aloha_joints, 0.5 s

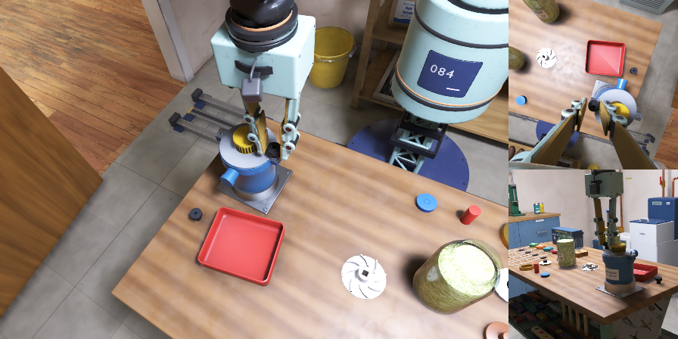R joints 21 32 120 0 29 150, 631 -232 986, 0 0 -100, 16 -99 0, 34. Torso joints 157. Camera 955 -18 1481, -43 -36 -83, -51 85 -11
[0.368, 0.553, 2.086, 0.003, 0.506, 2.611, 0.19, 0.157]

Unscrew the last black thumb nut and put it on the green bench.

[0.369, 0.553, 2.086, 0.005, 0.505, 2.910, 0.00, 0.157]
